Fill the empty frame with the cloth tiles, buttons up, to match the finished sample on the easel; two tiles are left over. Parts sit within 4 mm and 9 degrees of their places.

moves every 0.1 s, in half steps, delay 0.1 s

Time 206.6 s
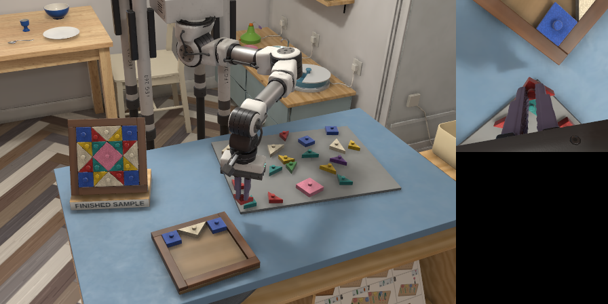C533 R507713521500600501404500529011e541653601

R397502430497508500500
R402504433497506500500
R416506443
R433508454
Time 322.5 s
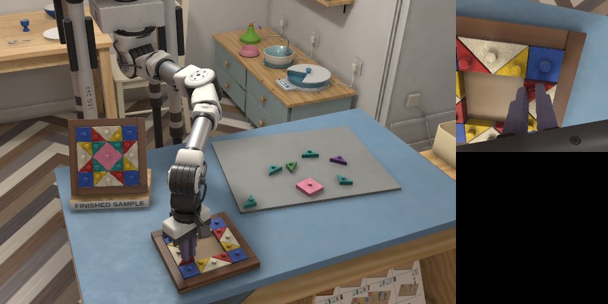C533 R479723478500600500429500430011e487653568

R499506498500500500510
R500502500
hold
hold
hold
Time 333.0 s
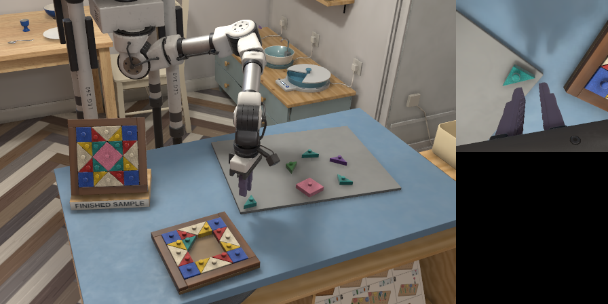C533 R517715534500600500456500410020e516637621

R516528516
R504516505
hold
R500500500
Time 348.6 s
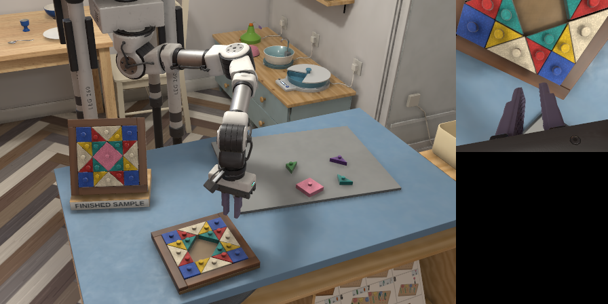C533 R509714511500600500410500543020e512646601

R612498571500516500500
R612498571500516500500
R612498571500518500500
R612498571500518500500
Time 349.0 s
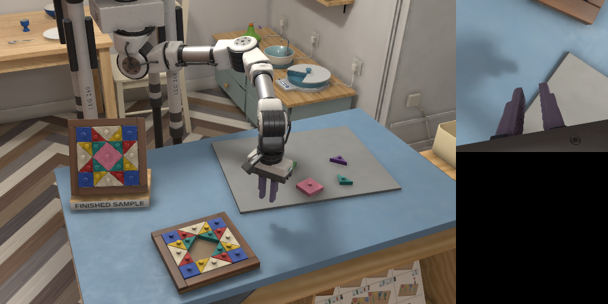C533 R533714527500600500416500554020e517647616

R612498571500516500500
R612498571502516499500
R612498571502518499500
R610500569500518500500
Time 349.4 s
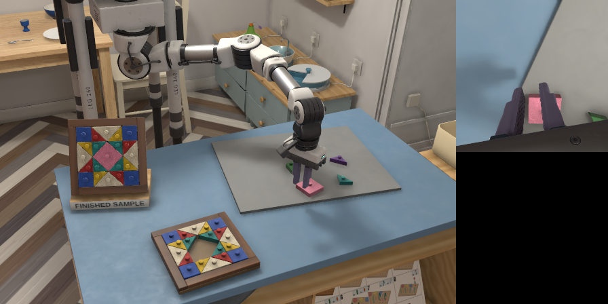C533 R558713542500600500423500564020e519649624

R608502569500514500500
R603506567502510499500
R588514554502508499500
R569520541
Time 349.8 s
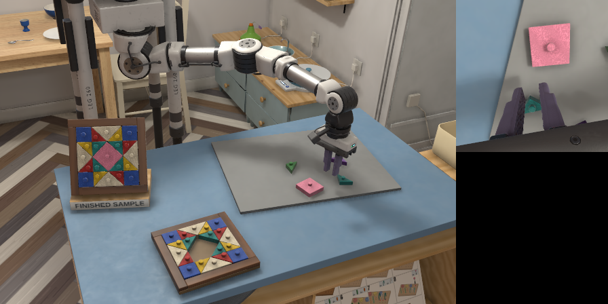C533 R582714558499600500431500572020e520653623

R542524525
R520524512500500497500
R507514502
R503504500
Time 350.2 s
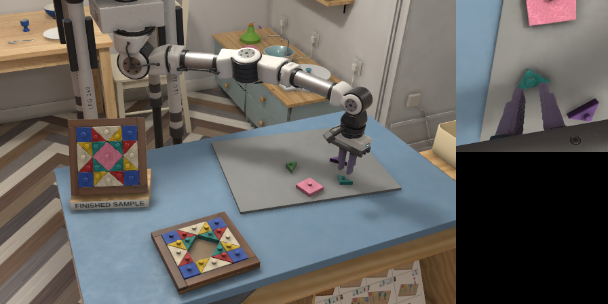C533 R592719564500600500432500574020e519658617

hold
hold
hold
hold
R496512498
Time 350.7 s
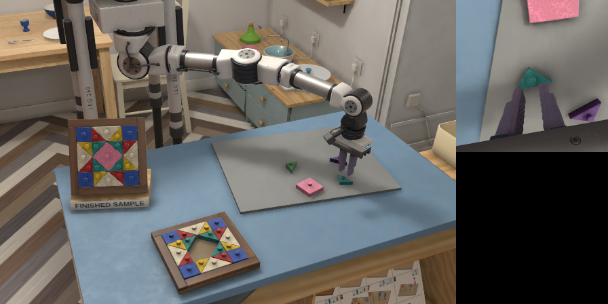C533 R592719564500600500432500574020e519658617

R495524497
R496528498
R499522498
hold
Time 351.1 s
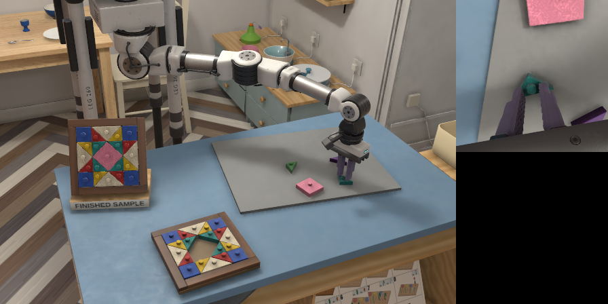C533 R591724564500600500432500574020e519660618

hold
R500500500500500500480
hold
hold
hold
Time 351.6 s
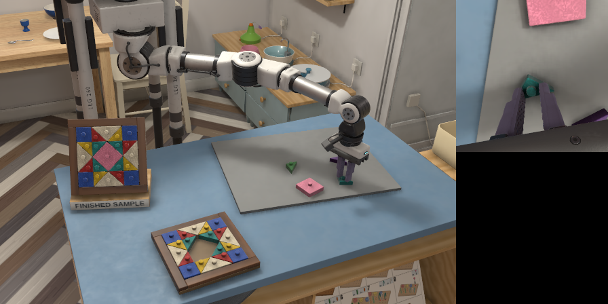C533 R591724564500600500432500574014e519661618

hold
hold
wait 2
R499478498
R492458494
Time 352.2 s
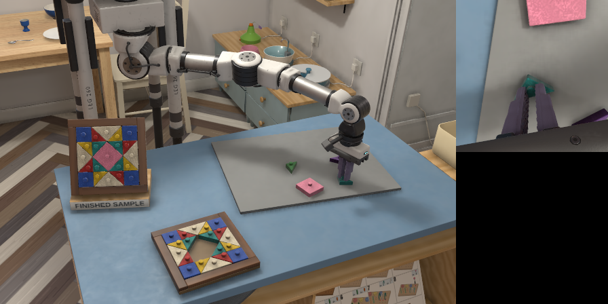C533 R591724564500600500432500574011e519661618

R475452482
R456460466500498500500
R431472446500496500500
R408484428498494501500
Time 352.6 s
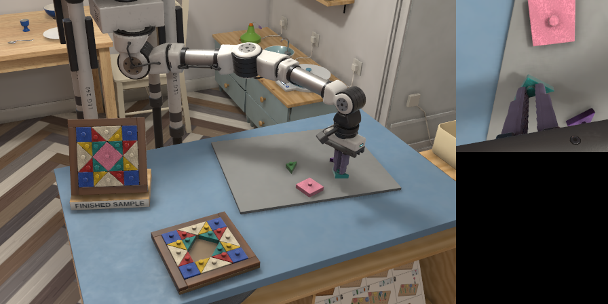C533 R584715558501600500431500573011e519655621

R397492422500490503500
R396496420501486502500
R395498419500486500500
R394498417498486501500
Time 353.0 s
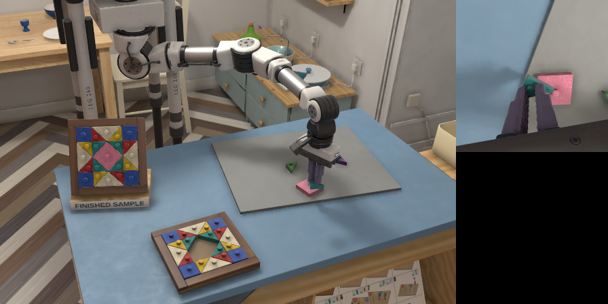C533 R562713541500600501426500567011e519651621

R395498419498486501500
R395500419500486500500
R395500419500486500500
R395500419500484500500
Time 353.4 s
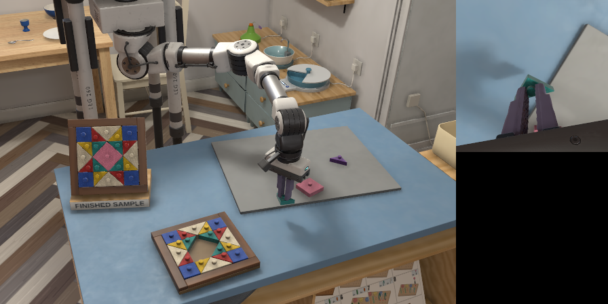C533 R539713523500600500419500559011e516649612

R396500420500484500500
R396498420498486501500
R395498419498486501500
R396500420500486500500
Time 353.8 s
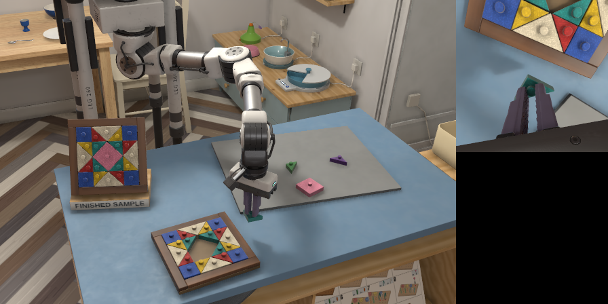C533 R516712506500600500413500549011e510648598

R397502422499488498500
R403504425499492498500
R418506436500494500500
R435510448
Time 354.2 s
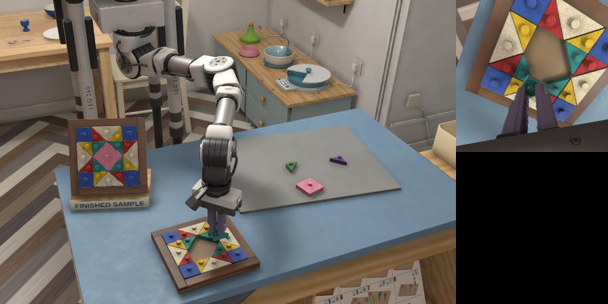C533 R494713489500600501409500542011e499649581

R458512465
R475512479
R488512492
R496514498
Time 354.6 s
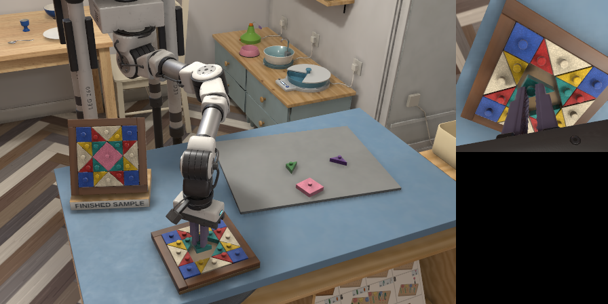C533 R485716482500600501409500541011e491652572

R501510502
R501506502
hold
hold
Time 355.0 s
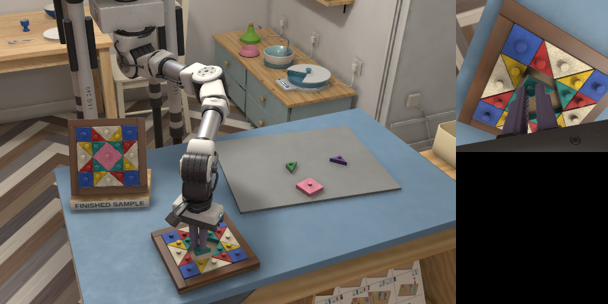C533 R485717482500600501409500541011e491653572

hold
R497512497
R495522497
R496524498499498498500
R500518500
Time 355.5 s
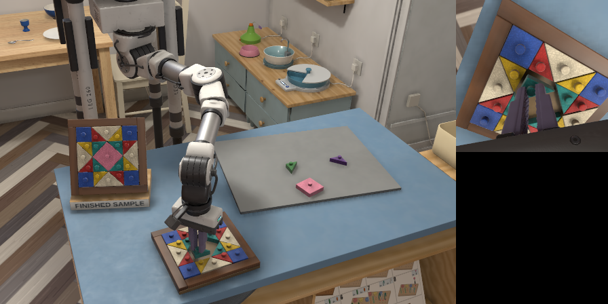C533 R485721482500600500409500541011e491654572

R500514497500500500500
R498512494
R499510496
R499506498500500500510
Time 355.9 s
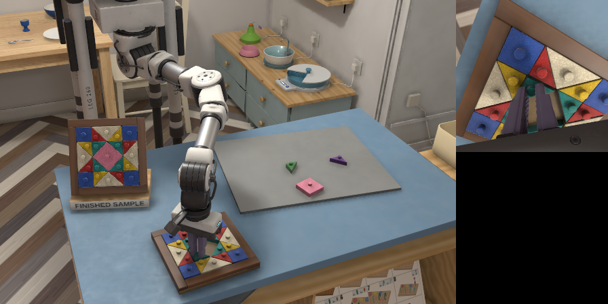C533 R484723481500600500409500540011e490656571

R500504500500500500509
hold
hold
hold
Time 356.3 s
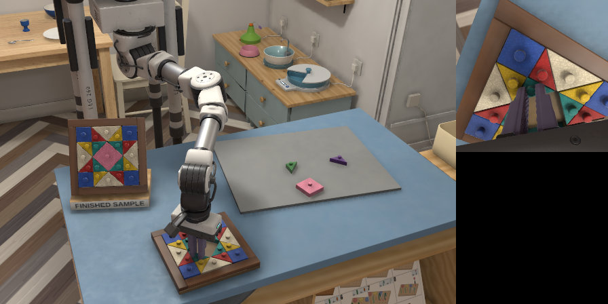C533 R484724481500600500409500540018e490656571

hold
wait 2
R500496500
R501480502
R507464505
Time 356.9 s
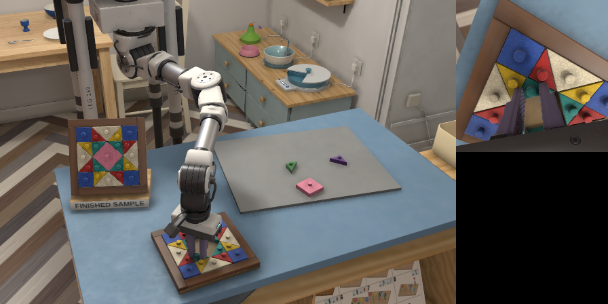C533 R484724481500600500409500540020e490656571

R521460519
R538466536
R563476557
R580486574
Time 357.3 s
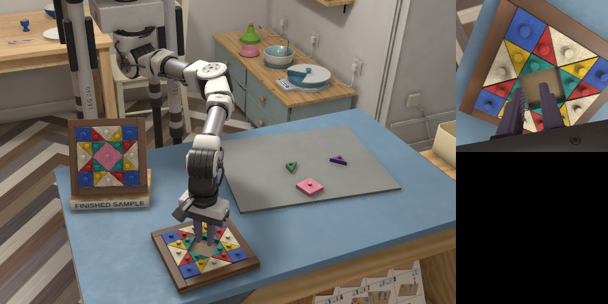C533 R493715489500600500409500540020e498651579

R588492583
R589494584501502502500
R592496585
R592498585
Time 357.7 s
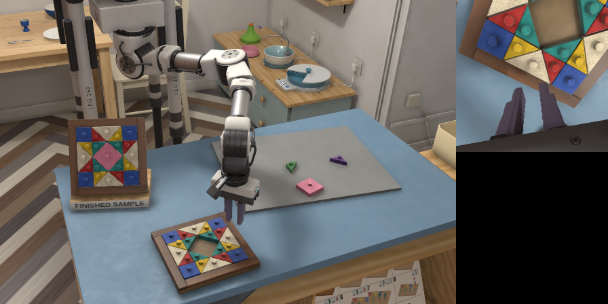C533 R510714505500600500409500541020e508648593

R592498585
R592498585500502500500
R592498585
R591498586
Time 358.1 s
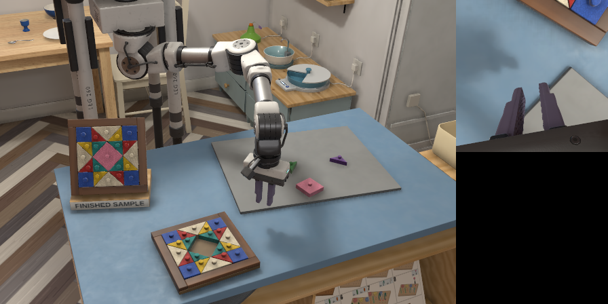C533 R530713523500600500409500542020e516647610

R591498586
R591500583
R588504580500502500500
R583508577
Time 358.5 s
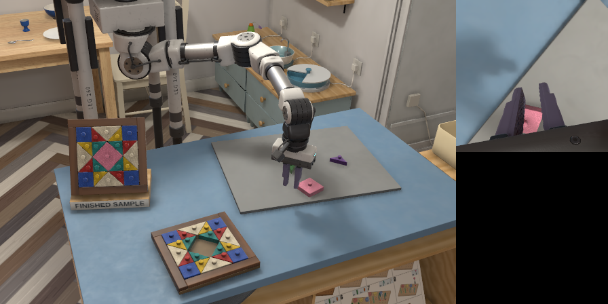C533 R550713541500600500409500542020e519648625

R570514564
R551522548
R530526530
R514522514
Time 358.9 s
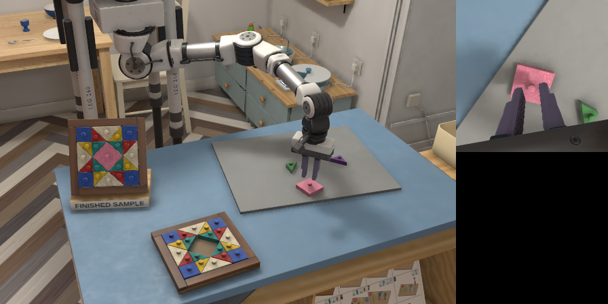C533 R564717554500600499410500543020e521650633

R507512505
hold
hold
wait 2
R499514498
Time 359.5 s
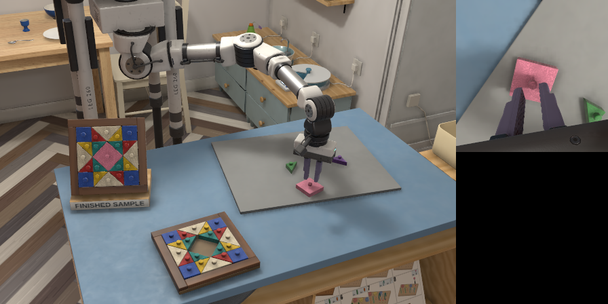C533 R565719555500600500410500543020e521652634

R496528498
R496526498
R499516498
R500508500
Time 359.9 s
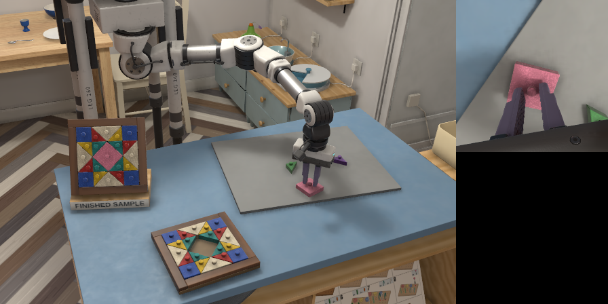C533 R565723555500600500410500543020e521654634

hold
hold
R500500500500500500480
hold
hold
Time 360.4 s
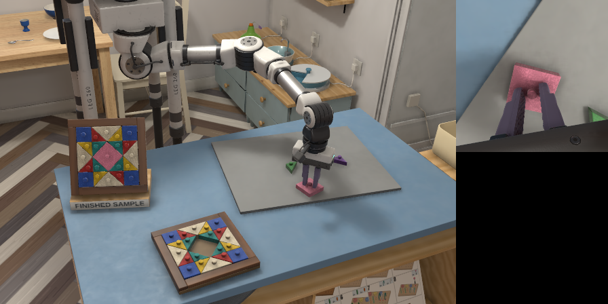C533 R565724555500600500410500543020e521654634

hold
hold
hold
R499478498
R496458495
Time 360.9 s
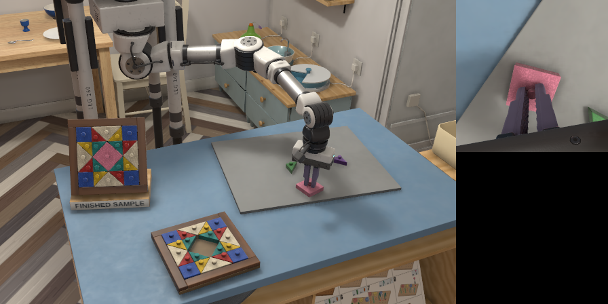C533 R564724555500600500410500543011e521654634

R481452484
R463458468501498502500
R439470446501492502500
R418484430500484500500
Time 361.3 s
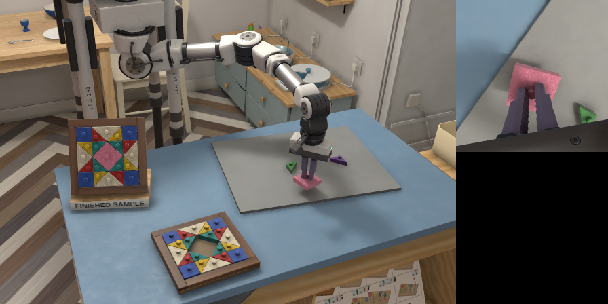C533 R560715551500600500409500542011e520649632

R405492421500478500500
R402496418500476500500
R401498416500474500500
R401500416500474500500
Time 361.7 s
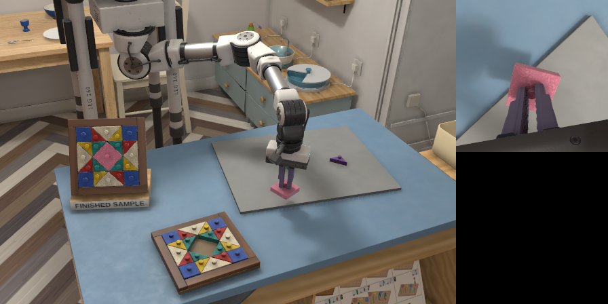C533 R541713535500600500404500528011e519646622

R401500416500474500500
R404500416500474500500
R404498416499472498500
R402498418497474500500
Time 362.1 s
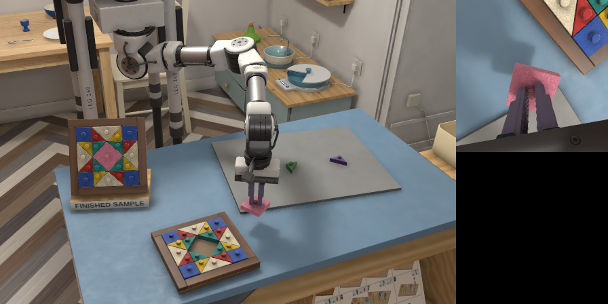C533 R519713517500600501400500509011e514646606

R405500418498476501500
R410502424500480500500
R422506435499486498500
R439508449
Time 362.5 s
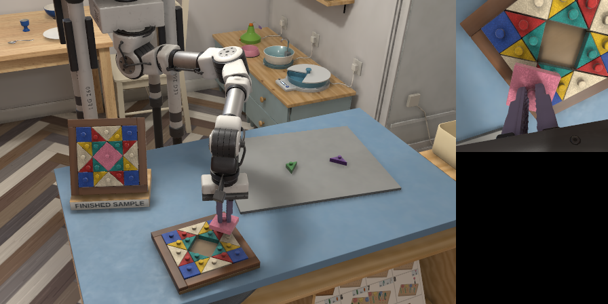C533 R498713499500600501400500490011e505646589

R462512467500498500500
R479516481
R491516492
R497512497
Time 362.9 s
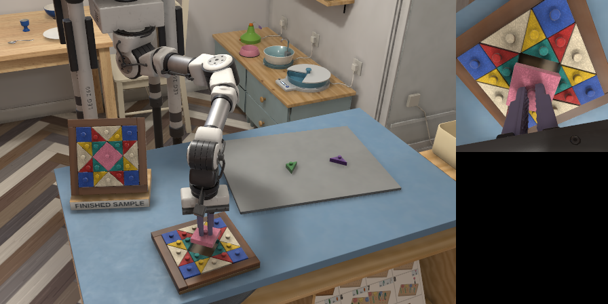C533 R489716491500600501401500487011e498649580

R500508500
R500506500
hold
hold
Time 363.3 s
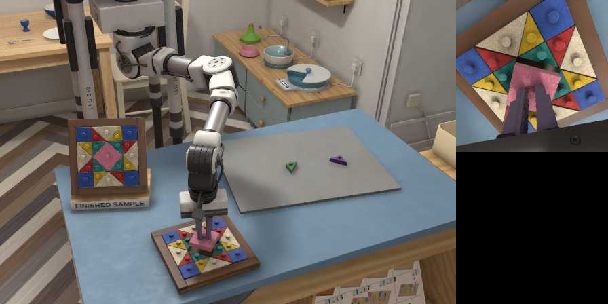C533 R488718491500600500401500487011e498649580

hold
R499510498
R497520500
R497522500
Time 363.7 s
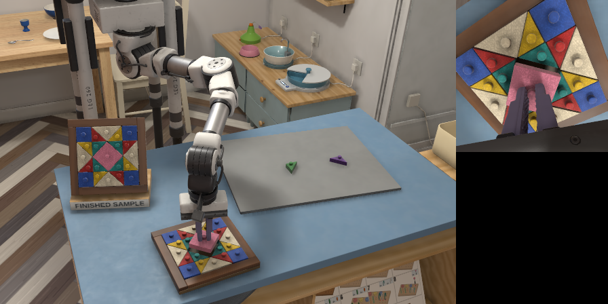C533 R488719491500600500401500487011e498650580

R500518500
R500514500
R500512500
R500510500
